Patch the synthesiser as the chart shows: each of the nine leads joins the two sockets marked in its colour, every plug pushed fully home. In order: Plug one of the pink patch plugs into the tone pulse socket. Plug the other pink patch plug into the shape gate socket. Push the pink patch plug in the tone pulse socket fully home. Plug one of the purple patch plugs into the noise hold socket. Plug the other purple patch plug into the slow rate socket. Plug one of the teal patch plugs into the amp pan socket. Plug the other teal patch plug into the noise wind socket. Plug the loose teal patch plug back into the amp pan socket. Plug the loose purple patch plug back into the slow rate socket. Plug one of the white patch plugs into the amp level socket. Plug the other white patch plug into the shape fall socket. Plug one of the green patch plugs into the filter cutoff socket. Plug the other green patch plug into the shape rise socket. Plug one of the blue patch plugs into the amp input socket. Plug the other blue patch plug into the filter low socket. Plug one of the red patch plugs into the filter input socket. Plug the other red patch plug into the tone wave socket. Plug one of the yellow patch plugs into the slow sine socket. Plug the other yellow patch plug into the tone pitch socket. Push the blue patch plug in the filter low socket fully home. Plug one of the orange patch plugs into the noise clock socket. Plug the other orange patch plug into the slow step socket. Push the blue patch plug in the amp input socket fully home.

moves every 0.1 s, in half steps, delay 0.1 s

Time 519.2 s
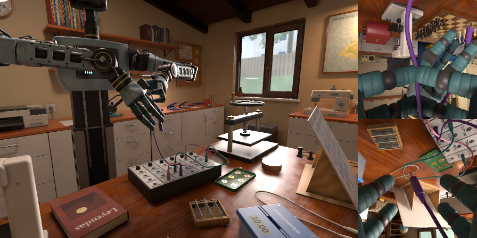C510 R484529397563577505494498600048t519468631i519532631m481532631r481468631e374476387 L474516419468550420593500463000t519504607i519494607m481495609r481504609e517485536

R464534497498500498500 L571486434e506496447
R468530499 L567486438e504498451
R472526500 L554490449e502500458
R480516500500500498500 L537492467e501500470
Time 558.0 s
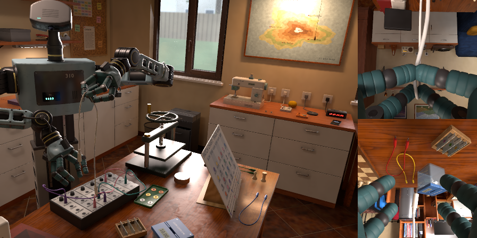C518 R418628471558577472544500590047t518468631i519532631m481532631r481468631e315570463 L435556461462550422590500456000t519504610i519493610m481494629r481507629e485554571

R518500487505500497500t500505500i500493500m500495500r500505500
R539500472512502495500i500490500
R557498462517502492500t500505500i500495500m500495500r500505500
R562498459517500492500t500505500i500495500m500494500r500506500
R561496461512500493500t500501500i500499500m500498500r500502500
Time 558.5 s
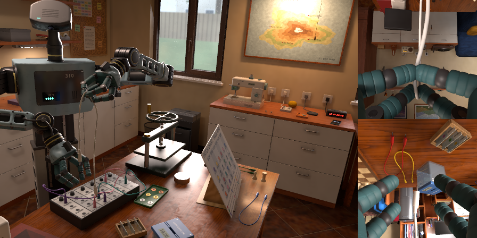C518 R423628468559577475544494589036t518473631i519525631m481528631r481472631e318570463 L435556461462550422590500456000t519504610i519493610m481494629r481507629e485554571

R557496466508500494500t500508498i500487497m500487497r500513497
R556496470t500501500i500499500m500498500r500503500
R553496474t500511497i500485495m500484495r500516495
R546498478t500499501i500504501m500502501r500497501
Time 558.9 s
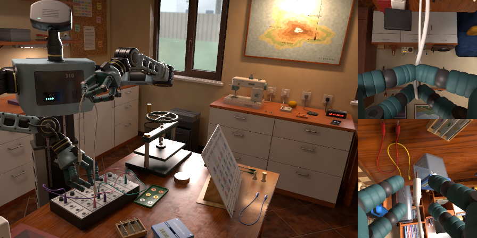C518 R433628462561577480544488589023t518479630i519518630m481520630r481481630e325570463 L435556461462550422590500456000t519504610i519493610m481494629r481507629e485554571

R536498483
Rm500507502
hold
R502498501500500500500
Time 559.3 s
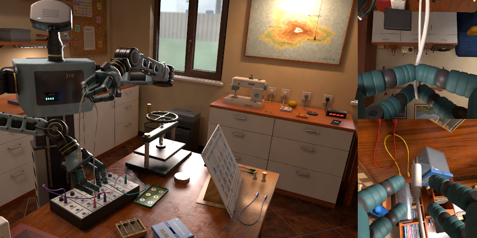C518 R440628458562576481544487589026t518478631i519521631m481520631r481479631e331571464 L435556461462550422590500456000t519504610i519493610m481494629r481507629e485554571

R499498502
hold
hold
R493498502
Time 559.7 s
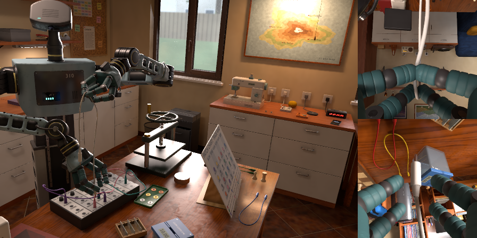C518 R441628458561576481544487589028t518478631i519522631m481521631r481478631e332571464 L435556461462550422590500456000t519504610i519493610m481494629r481507629e485554571

R487498502
hold
hold
R498498501
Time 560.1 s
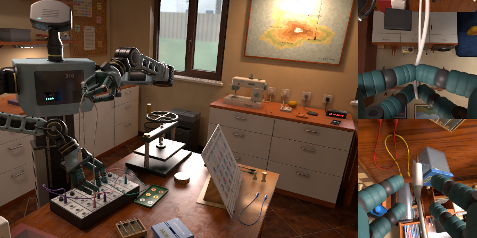C518 R439628458562576481544487589028t518478631i519522631m481521631r481478631e330570464 L435556461462550422590500456000t519504610i519493610m481494629r481507629e485554571

hold
hold
Rt500505500i500496500m500495500r500505500
hold
Rt500505500i500496500m500495500r500506500
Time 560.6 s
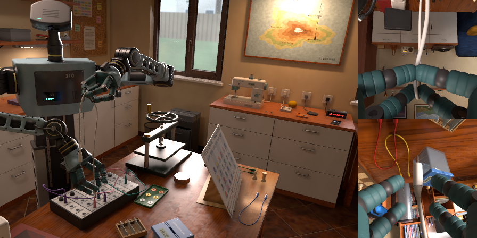C518 R439627458561576481544487589026t518479631i519521631m481521631r481479631e330570464 L435556461462550422590500456000t519504610i519493610m481494629r481507629e485554571

Rt500505500i500496500m500495500r500505500
Rt500505500i500496500m500495500r500505500
Rt500505500i500496500m500495500r500505500
Rt500505500i500496500m500495500r500505500
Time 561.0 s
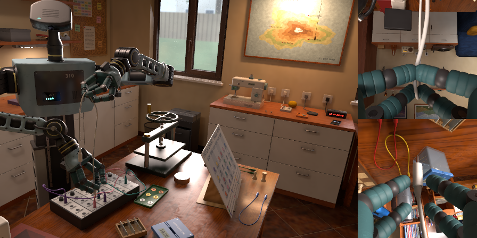C518 R439627458561576481544487589014t518486631i519516631m481514631r481485631e330570464 L435556461462550422590500456000t519504610i519493610m481494629r481507629e485554571

Rt500505500i500496500m500495500r500505500
Ri500498500m500495500r500505500
Rt500500499i500501500m500495500r500506500
Rt500502499i500498499m500499499r500501499
